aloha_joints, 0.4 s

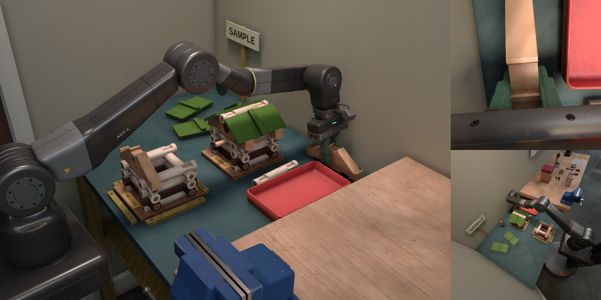R joints 6 76 23 -12 78 87, 818 -189 33, 5 -21 -98, -100 2 -5, 25. Torso joints 447. Base. Camera -93 -884 743, 52 67 -52, 79 -62 -1
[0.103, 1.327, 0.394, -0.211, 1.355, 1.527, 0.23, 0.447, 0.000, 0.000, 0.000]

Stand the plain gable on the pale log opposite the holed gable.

[0.099, 1.236, 0.362, -0.207, 1.475, 1.506, 0.00, 0.447, 0.000, 0.000, 0.000]
